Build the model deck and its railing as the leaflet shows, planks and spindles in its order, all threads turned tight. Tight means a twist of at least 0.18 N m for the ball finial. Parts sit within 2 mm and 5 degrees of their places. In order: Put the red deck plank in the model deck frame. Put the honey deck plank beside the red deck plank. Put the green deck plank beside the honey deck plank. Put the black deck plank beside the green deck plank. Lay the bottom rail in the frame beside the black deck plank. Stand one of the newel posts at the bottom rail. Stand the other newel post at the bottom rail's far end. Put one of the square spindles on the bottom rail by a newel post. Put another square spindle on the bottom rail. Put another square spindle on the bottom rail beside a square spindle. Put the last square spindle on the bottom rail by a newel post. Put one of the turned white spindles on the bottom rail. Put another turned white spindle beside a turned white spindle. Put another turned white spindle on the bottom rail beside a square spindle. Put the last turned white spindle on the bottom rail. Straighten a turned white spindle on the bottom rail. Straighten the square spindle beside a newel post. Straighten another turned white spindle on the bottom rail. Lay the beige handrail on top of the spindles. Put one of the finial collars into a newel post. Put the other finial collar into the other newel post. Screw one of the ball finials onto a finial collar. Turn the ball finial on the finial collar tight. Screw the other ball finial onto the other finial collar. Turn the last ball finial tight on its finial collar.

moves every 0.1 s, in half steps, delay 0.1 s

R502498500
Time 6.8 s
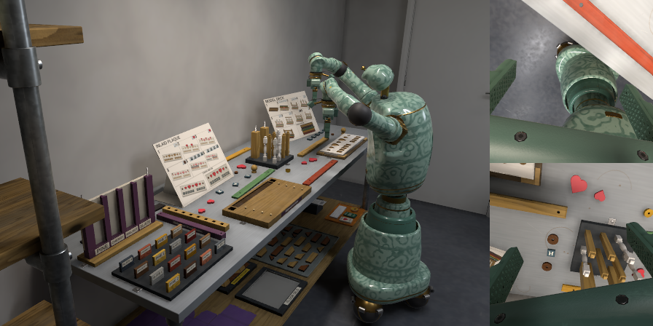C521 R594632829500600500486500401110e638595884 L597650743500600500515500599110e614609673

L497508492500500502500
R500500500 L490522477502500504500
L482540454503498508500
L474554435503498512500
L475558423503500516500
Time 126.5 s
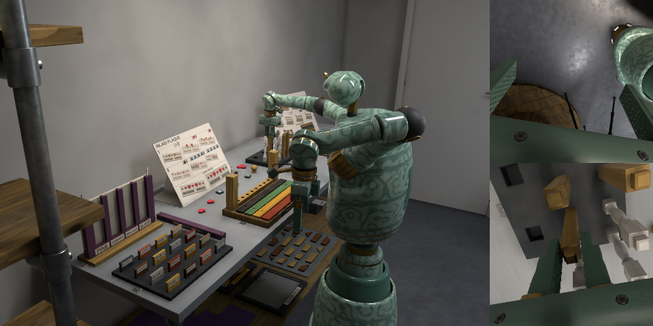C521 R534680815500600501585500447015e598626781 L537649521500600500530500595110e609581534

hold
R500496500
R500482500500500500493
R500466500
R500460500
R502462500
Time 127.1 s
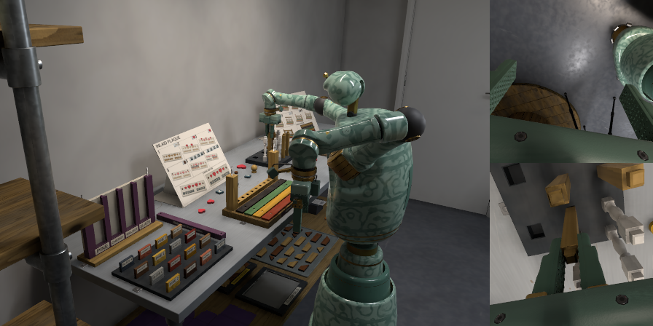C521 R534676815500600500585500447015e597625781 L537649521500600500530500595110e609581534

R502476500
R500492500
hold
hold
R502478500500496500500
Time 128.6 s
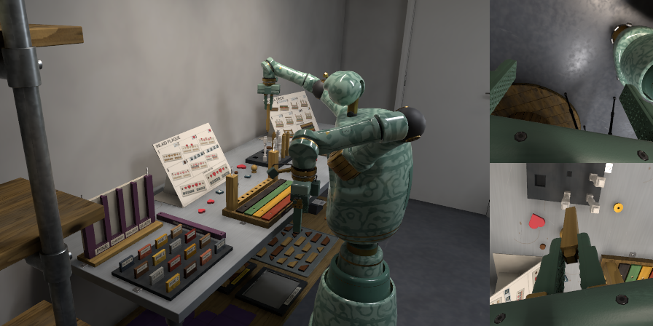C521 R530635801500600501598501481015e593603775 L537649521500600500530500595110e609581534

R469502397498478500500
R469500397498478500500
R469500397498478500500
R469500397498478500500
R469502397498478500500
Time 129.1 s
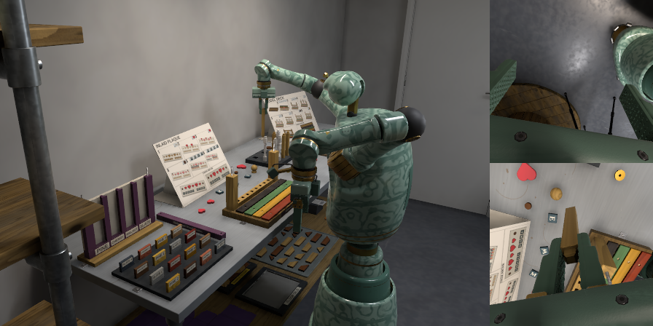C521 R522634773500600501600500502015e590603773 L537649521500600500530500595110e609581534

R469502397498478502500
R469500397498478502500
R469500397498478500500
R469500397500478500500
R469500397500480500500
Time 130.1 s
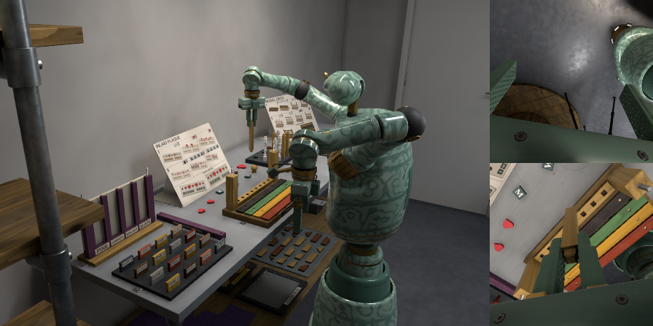C521 R507635717500600501591500542015e565601754 L537649521500600500530500595110e609581534

R469500399500478502500
R469500399498478502500
R471498399498478502500
R471502401500478502500
R472518407500476502500
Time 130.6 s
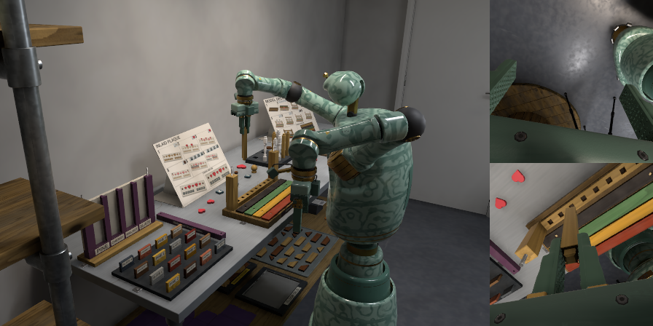C521 R499635689500600500580500561015e553599733 L537649521500600500530500595110e609581534

R475542417500474500500
R481570440500474500500
R487590465500474502500e475564488
R493598483500474502500e481566506
R499594492500478500500e489562513
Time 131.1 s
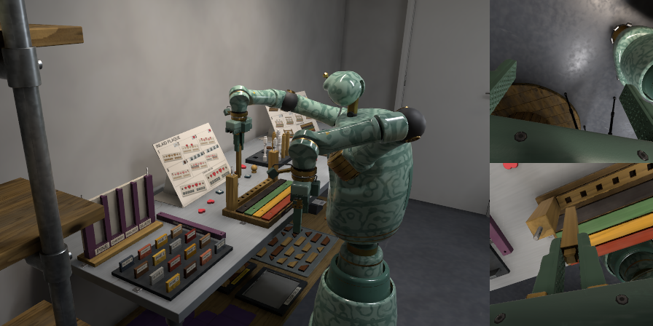C521 R494649669499600501563500578015e546608717 L537649521500600500530500595110e609582533

R500574496498486500500e493550513
R500550498498492500500
R502524500
R502506500
hold
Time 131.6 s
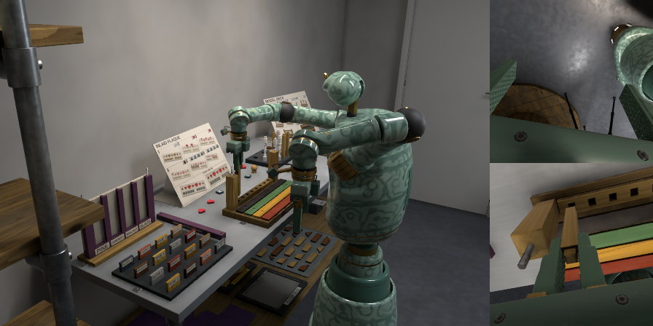C521 R493667668499600500552500585015e544619719 L537649521500600500530500595110e609582533

hold
R500512502
R502526502
R502526502
R500520502
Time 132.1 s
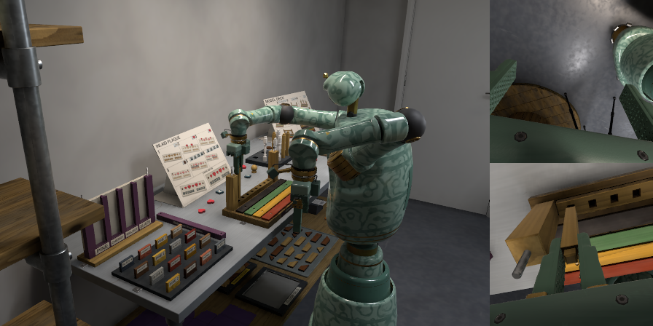C521 R493670668499600500552500585015e543621720 L537649521500600500530500595110e609582533

R500516500
R502516500
R502510500
hold
hold
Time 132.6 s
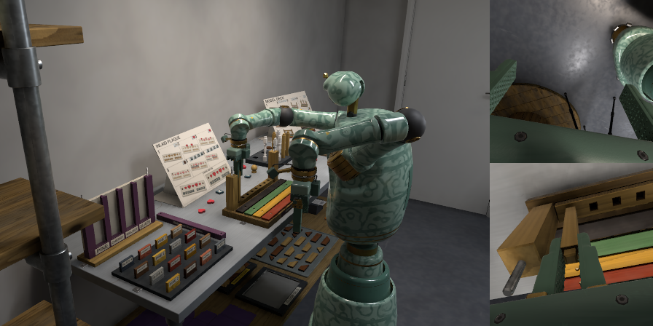C521 R493674668499600500553500585015e543623720 L537649521500600500530500595110e609582533

hold
R500502500500500500511
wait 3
R502498500
hold
hold
R500476500
R502452504
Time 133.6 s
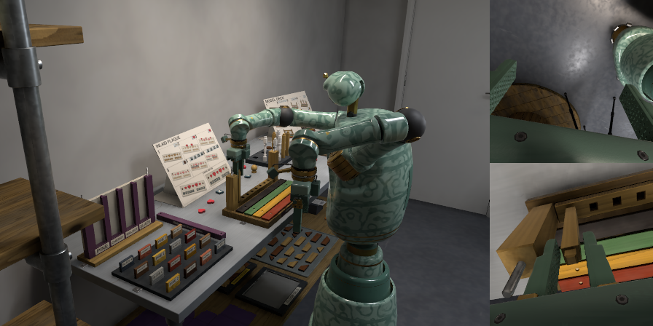C521 R493674668499600500553500585026e543624720 L537649521500600500530500595110e609582533

R509436517500506500500
R517434538500516500506
R528452567500524500500
R538476590500528500500
R543490600498530500500
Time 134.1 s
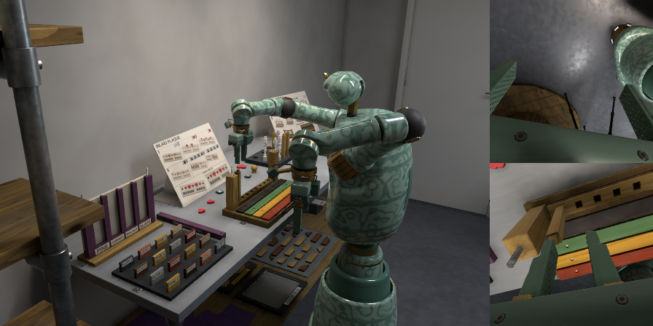C521 R496660676499600500561500579032e546615728 L537649521500600500530500595110e609582533

R545492602498530498500
R545494600500530498500
R543496598502530498500
R543496600500528498500
R545498602500528498500e564514570
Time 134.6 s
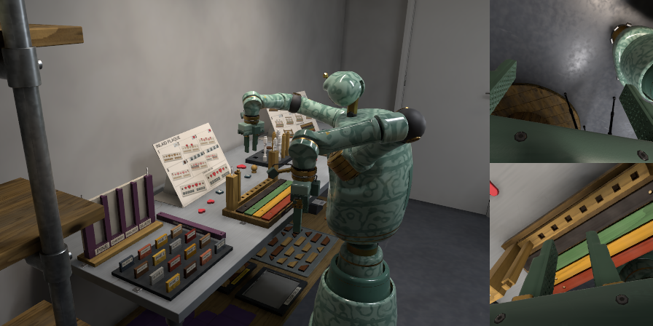C521 R507658704499600500581501559032e559615753 L537649521500600500530500595110e609582533

R545498602500528498500e569512564
R545500602500530498500
R545500600500530498500
R543500600502528498500
R543500602502528498500
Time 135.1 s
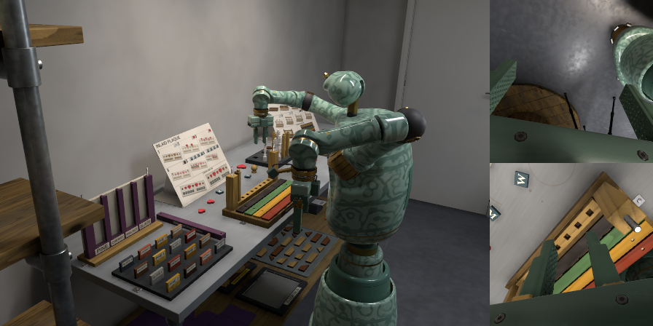C521 R519657732499600499594501534032e578618771 L537649521500600500530500595110e609582533

R545500602500528500500
R545500602500528500500
R543500600502528498500
R543502600502530498500
R543502600502530498500
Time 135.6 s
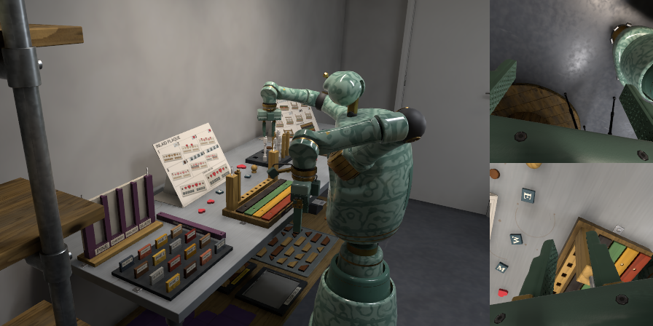C521 R529658757499600499599501511032e598619780 L537649521500600500530500595110e609582533

R543502600500528498500
R543504602500528500500
R543504600502530500500
R543506598502530500500
R543508598502530498500
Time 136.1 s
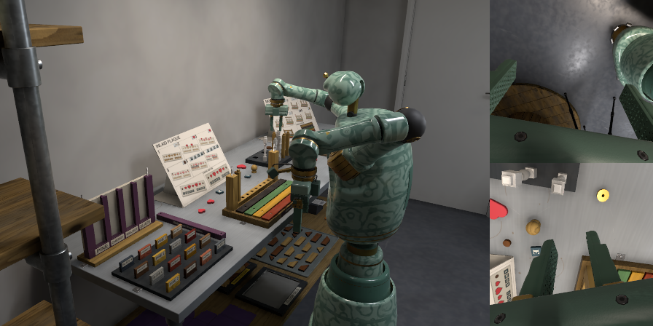C521 R541659788500600499598500480032e611621783 L537649521500600500530500595110e609582533

R543510598502530498500
R541516598502532500500
R538524590502530500500
R527530561502522498500
R513532531502514498500
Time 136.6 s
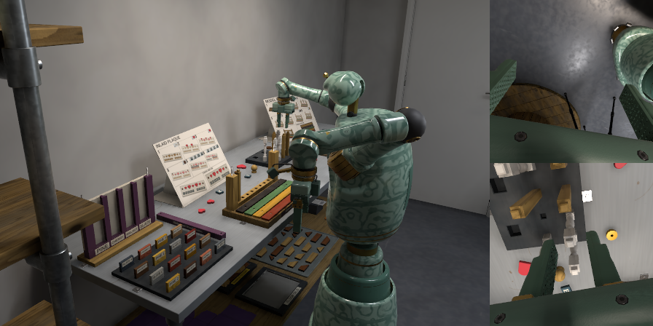C521 R552663814500600499588500453032e616623784 L537649521500600500530500595110e609582533

R503520510502506500500
hold
hold
R500512500
R498528500
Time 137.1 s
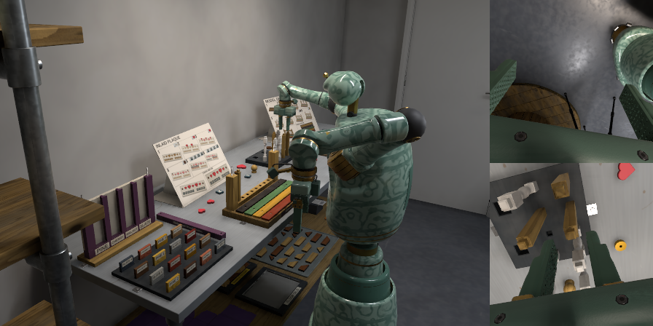C521 R553667818500600500585500448032e616624784 L537649521500600500530500595110e609582533

R498542498
R500548498
R502542500
R500528500
R500512498
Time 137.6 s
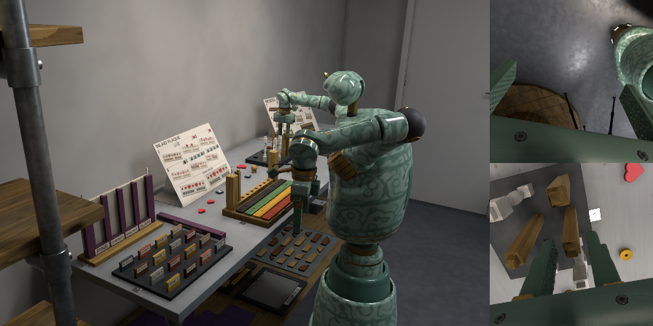C521 R553678818500600500585500448032e617628784 L537649521500600500530500595110e609582533

hold
hold
R500498500500500500477
hold
R500500500
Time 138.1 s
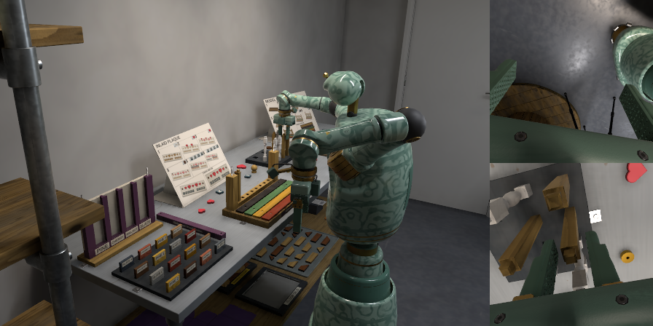C521 R553679818500600500585500448017e617628784 L537649521500600500530500595110e609582533

hold
R500496500
R500482500500500500493
R500466500
R500460500
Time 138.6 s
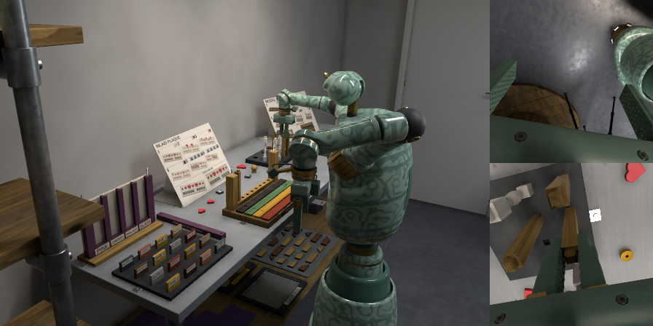C521 R553677818500600500585500448015e617628784 L537649522500600500530500595110e609582533

R502464500
R500478500
R500492500
hold
hold
R502478498500496500500
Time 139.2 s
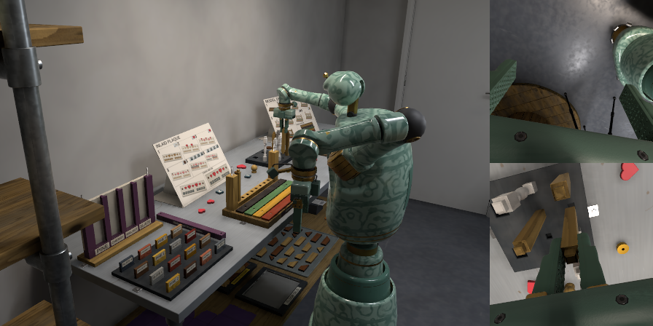C521 R553671818500600500585500448015e616626784 L537649521500600500530500595110e609582533

R500452498500490500500
R498424496500482500500
R497404494500476500500
R495394486500472500500
R490396475500472498500e481434486
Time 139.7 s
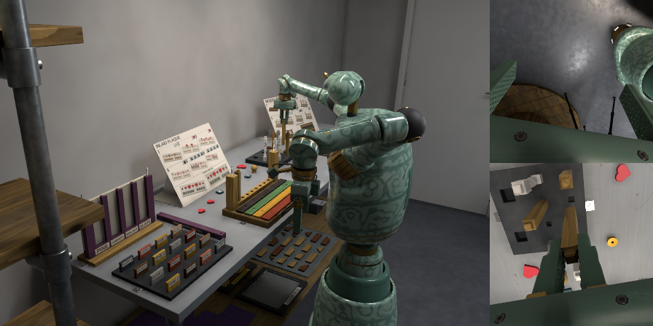C521 R553656817500600500591500459015e614620783 L537649521500600500530500595110e609582533

R484410456500470498500e485430485
R475424438500468500500e493442483
R469458419500472500500e499470490
R464486406500474500500
R463500400498476500500
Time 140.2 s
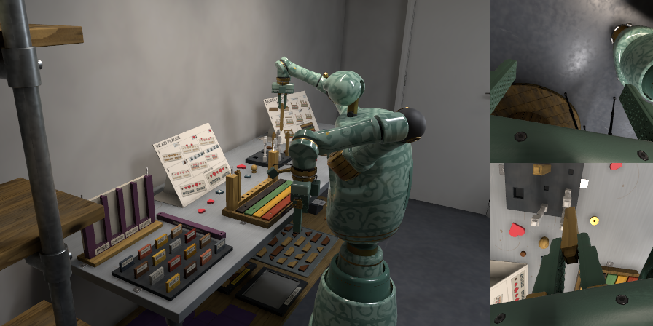C521 R548634803500600501599500486015e611606780 L537649521500600500530500595110e609582533

R461502396498476500500
R459500396498476502500
R459500398498474502500
R461500398498476500500
R461500398498476500500
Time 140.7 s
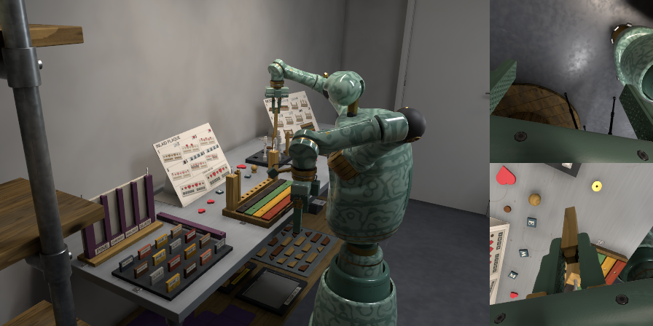C521 R538634775500600501600500509015e605605779 L537649521500600500530500595110e609582533

R461500396498476500500
R461500398498476502500
R461502398500476502500
R461502398500476500500
R459500396498476500500
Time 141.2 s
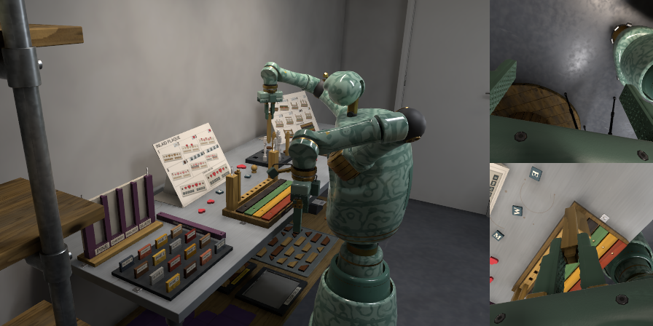C521 R528634748500600502595500532015e591603774 L537649521500600500530500595110e609582533

R459500396498476502500
R461500398498476502500
R461500398498476502500
R461500398498476500500
R461504398498474500500
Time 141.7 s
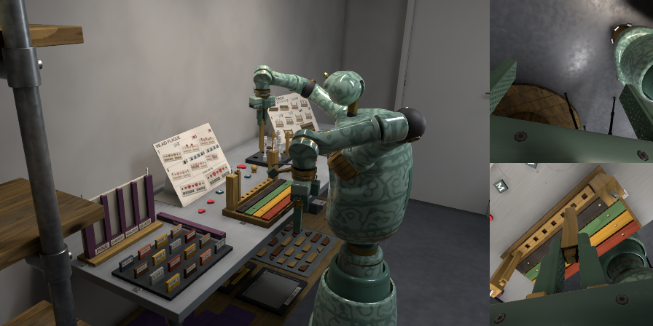C521 R518634720500600502585499553015e573600761 L537649521500600500530500595110e609582533

R463518402498472502500
R466538411498472502500
R474566433498470502500
R484590456498470502500
R492602477498472500500
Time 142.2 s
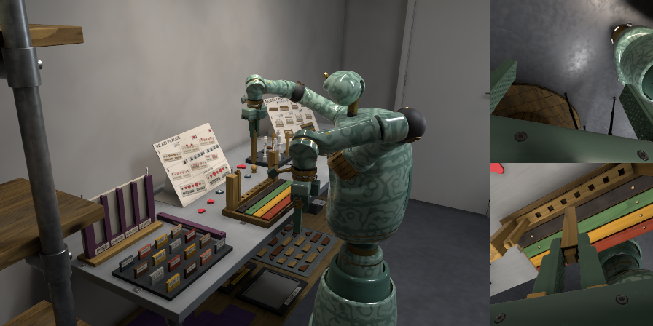C521 R510642696500600502568499573015e558603746 L537649521500600500530500595110e609582533

R497600488498474500500
R499580494498482502500
R500552498500490502500
R502526500500496500500
hold
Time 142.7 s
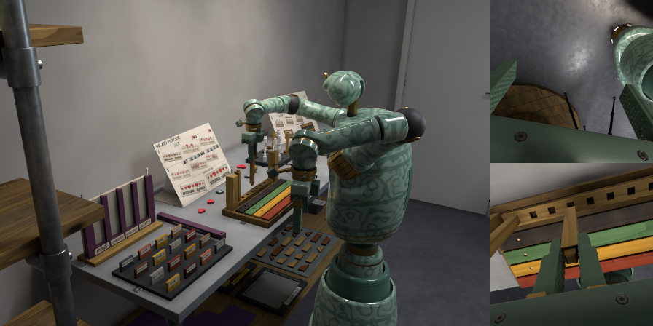C521 R508665692499600501553499585015e555617747 L537649521500600500530500595110e609582533

hold
hold
R500512500
R500526500498500500500
R500526502
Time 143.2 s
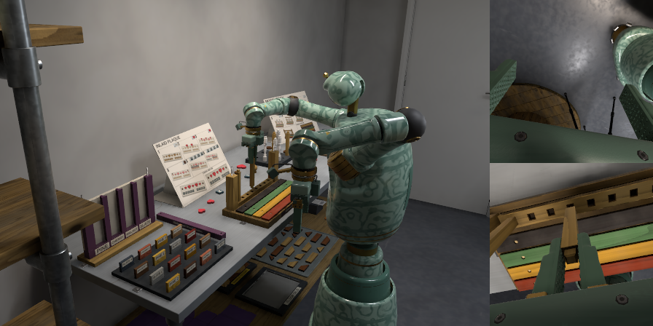C521 R508668692499600501552499585015e555618747 L537649521500600500530500595110e609582533

R502520502
R502518500
R502518498
hold
hold
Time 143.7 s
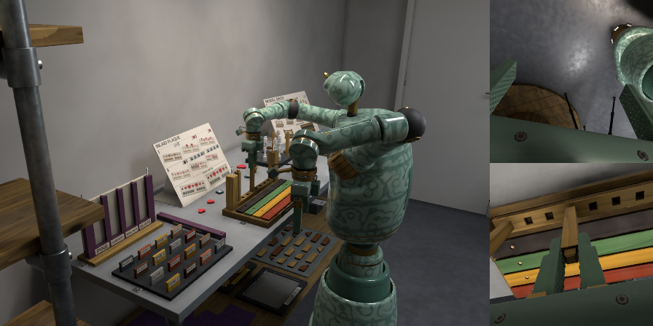C521 R508674692499600500552500585015e555622748 L537649521500600500530500595110e609582533

hold
R500502500500500500511
hold
hold
R502498500
hold
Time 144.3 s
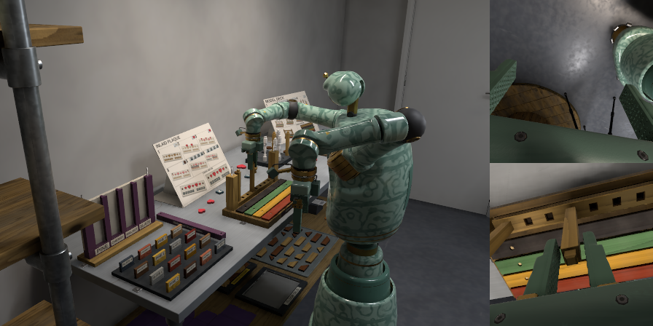C521 R508674692499600500552500585026e554622748 L537649521500600500530500595110e609582533

hold
hold
R500476500
R500452504500502500500
R504436518500508500500
R513432539500518500506
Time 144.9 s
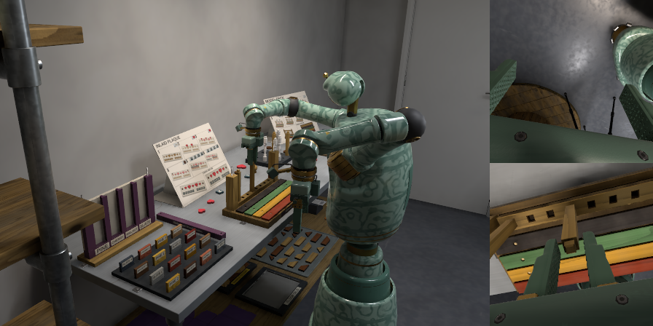C521 R508667693499600500554500584026e555619748 L537649521500600500530500595110e609582533

R520452568500526500500
R526476593500532500500
R529490605500536500500
R529494607500536498500
R529494605500534498500
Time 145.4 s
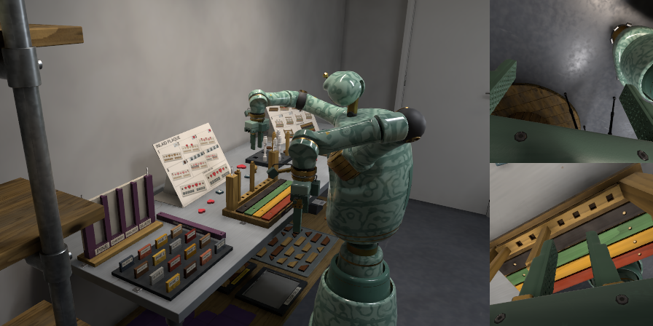C521 R514658716499600500575501566032e567614761 L537649522500600500530500595110e609582533

R529496605500534500500
R531498607502534500500
R531498605502532498500
R529498603500532498500
R527498605500532500500
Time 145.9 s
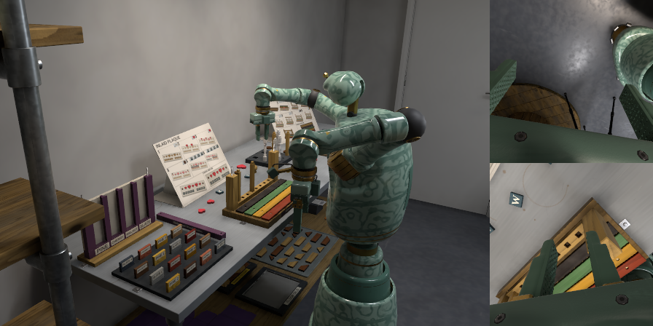C521 R521657745499600500592501540032e584615774 L537649521500600500530500595110e609582533

R529500607502534500500
R529500605502534500500
R529500605502532498500
R529500605502532498500
R529502605502534500500
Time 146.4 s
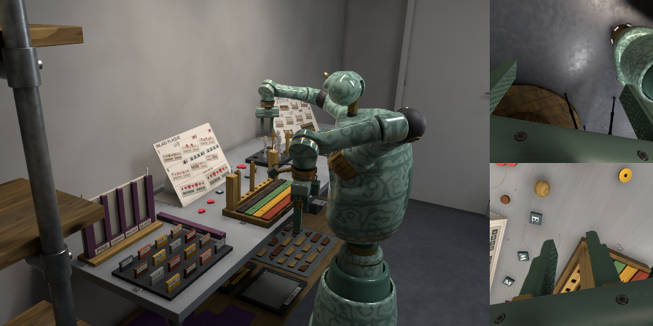C521 R528657774500600500600500509032e598617780 L537649521500600500530500595110e609582533

R529502605502534500500
R529502607502534500500
R527504605502534500500
R527508605502534500500
R527512605502536500500
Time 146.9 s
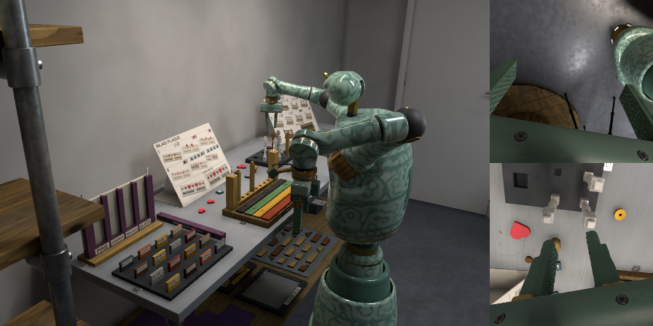C521 R535659803500600500597500476032e603618781 L537649521500600500530500595110e609582533

R527518603502536500500
R526524593502536498500
R516530564502528498500
R505532531502516500500
R501520510
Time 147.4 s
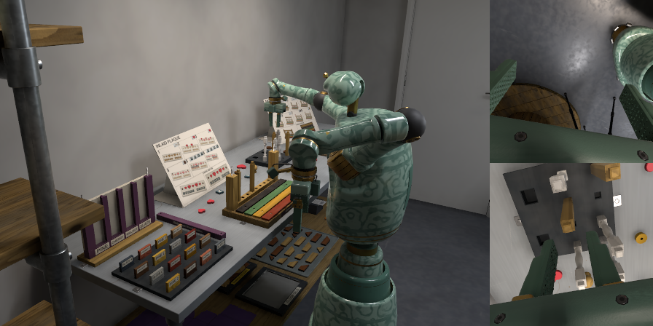C521 R541665825500600499586499448032e596619780 L537649522500600500530500595110e609582533

R500506502
hold
R498500500502500500500
R500500500
hold
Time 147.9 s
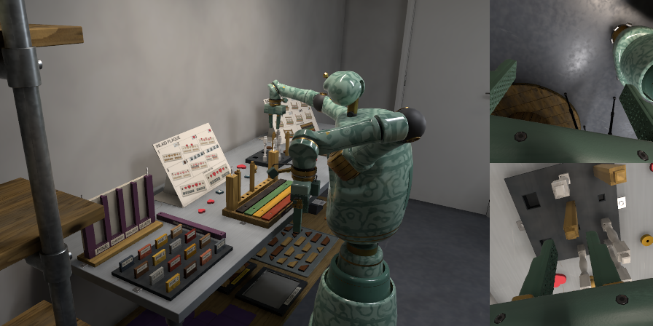C521 R541667826500600500585500447032e596621780 L537649521500600500530500595110e609582533

R500500500
R500512498
R500526498
R500540500
R500548500
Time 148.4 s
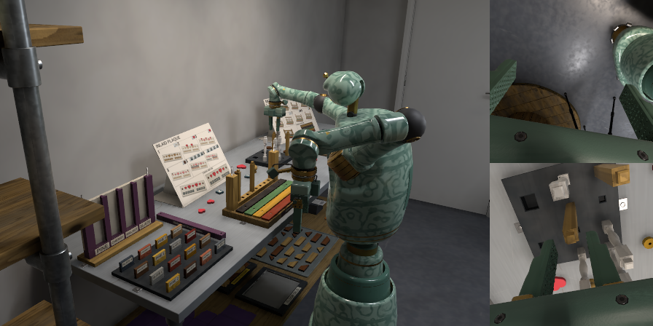C521 R541671826500600501585500447032e596622780 L537649521500600500530500595110e609582533

R500542500
R500526500
R500512498
hold
hold
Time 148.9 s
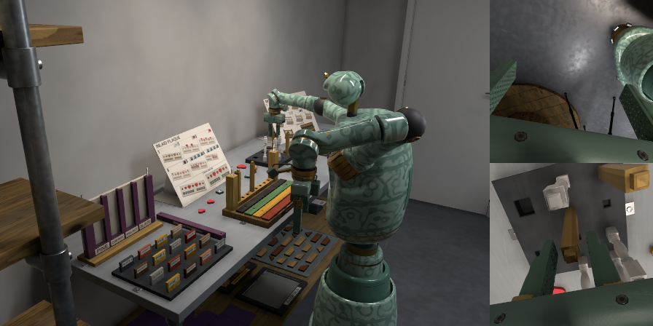C521 R540679826500600500585500447032e597627781 L537649521500600500530500595110e609582533

R502498500500500500477
hold
hold
hold
R500496500
R500482500500500500493
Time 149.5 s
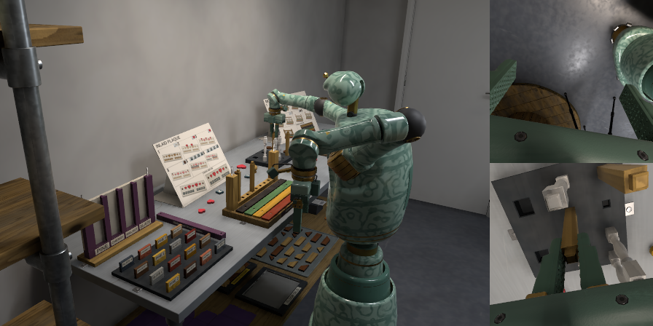C521 R541679826500600500585500447015e597627781 L537649521500600500530500595110e609582533

R500466500
R500460500
R500462500
R500476500
hold
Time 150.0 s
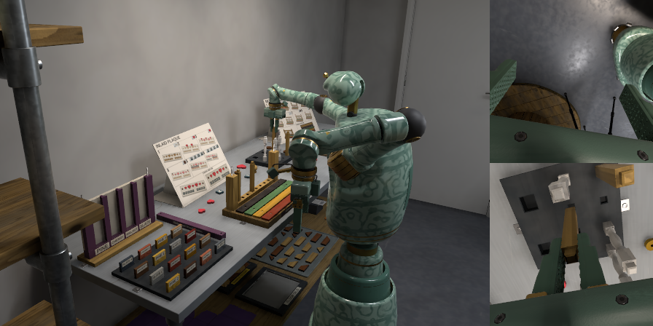C521 R540671826500600500585500447015e596623780 L537649521500600500530500595110e609582533

hold
R500478498500496500500
R501452494500488500500
R498428482500480500500
R493412467500472500500
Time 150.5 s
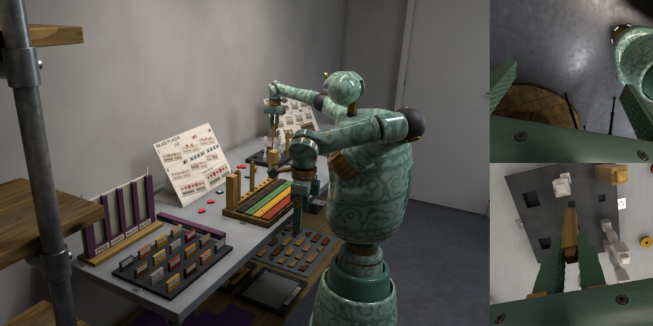C521 R540666826500600500587500451015e596620780 L537649522500600500530500595110e609582533

R486410451500468498500
R484420434500466498500
R481434418498466500500
R480448410498466500500
R476458404498466500500
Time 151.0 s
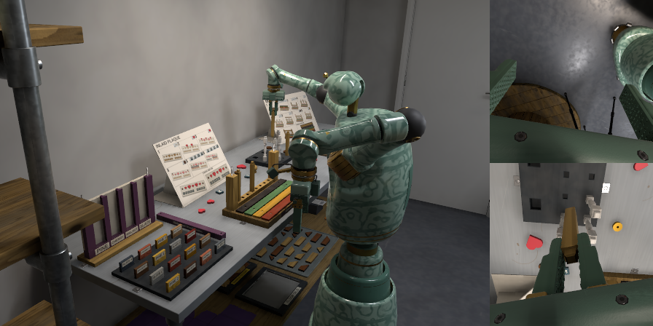C521 R537644811500600501598501478015e599610779 L537649521500600500530500595110e609582533

R475468399498468500500
R473476395498470500500
R475482395498472500500
R475488393498472500500
R473492393498474500500
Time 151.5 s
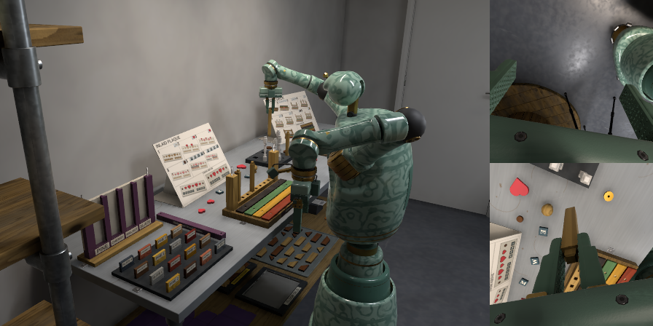C521 R531635783499600501600500508015e599606777 L537649521500600500530500595110e609582533

R473496393500474500500
R473500393500474500500
R475502393498474500500
R475504393498474500500
R473508393498472500500
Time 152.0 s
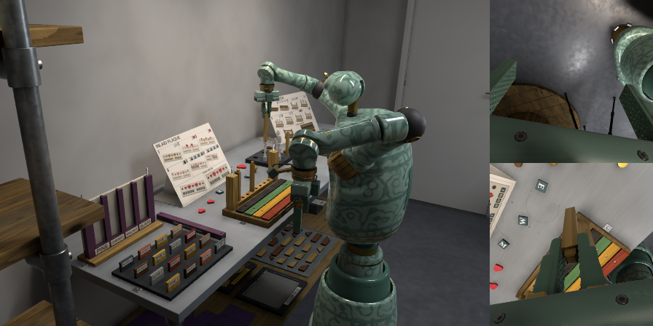C521 R525635755499600502595500532015e590604774 L537649521500600500530500595110e609582533

R473512393498472500500
R475518393498472500500
R475524395500470500500
R477532398498468500500
R477540402498468502500
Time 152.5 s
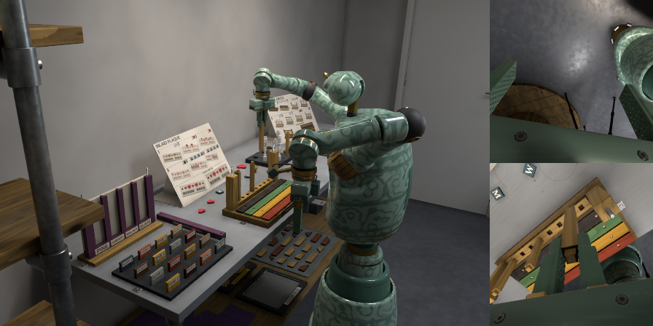C521 R519638726500600502583499556015e575604765 L537649521500600500530500595110e609582533

R478554408498466502500
R481566416498466500500
R486580434498466500500
R492588457498470500500
R496576478498480500500
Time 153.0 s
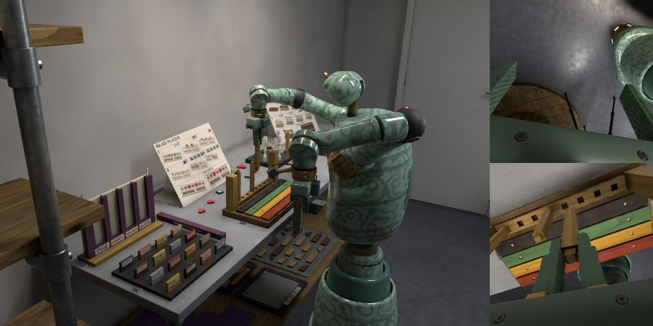C521 R514654703499600502561499579015e562612755 L537649521500600500530500595110e609582533

R499552492500488502500
R502526496
R502508498
hold
hold
